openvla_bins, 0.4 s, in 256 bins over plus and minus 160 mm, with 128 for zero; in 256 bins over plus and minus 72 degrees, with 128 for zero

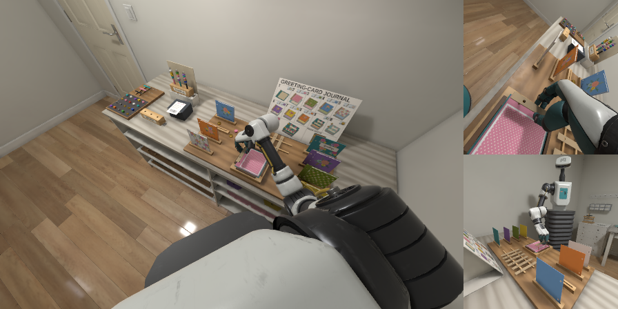R 60 -19 779, 11 62 78, -86 -33 39, 13, tips 15 32 124, 23 60 126, 6 61 125, -10 42 56, -22 41 51. Base. Head -25 55. Camera 733, 0 -57 -82

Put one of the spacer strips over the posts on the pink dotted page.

126 129 131 129 128 129 0 128 128 128 128 128 128 128 128 128 128 128 128 128 128 128 128 128 128 128 128
